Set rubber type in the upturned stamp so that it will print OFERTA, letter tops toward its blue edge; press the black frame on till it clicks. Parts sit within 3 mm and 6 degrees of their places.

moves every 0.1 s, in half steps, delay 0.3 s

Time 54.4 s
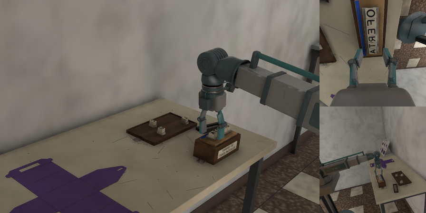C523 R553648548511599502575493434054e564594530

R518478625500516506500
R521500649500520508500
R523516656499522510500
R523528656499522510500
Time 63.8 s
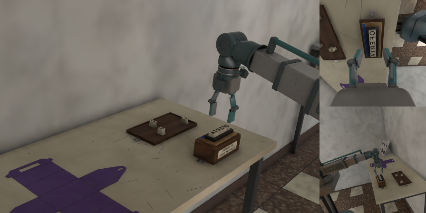C523 R560634557500600500576500435056e576584537

hold
hold
hold
R500500500
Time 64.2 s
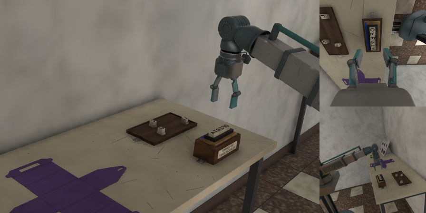C523 R560625557500600500576500435056e576574538

hold
hold
hold
hold
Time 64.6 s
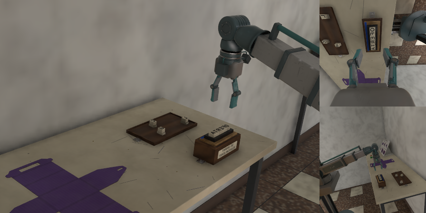C523 R560624557500600500576500435056e576574538

hold
hold
hold
hold
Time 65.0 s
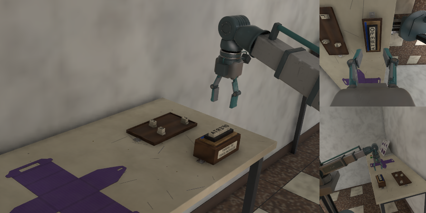C523 R560624557500600500576500435056e576574538

done
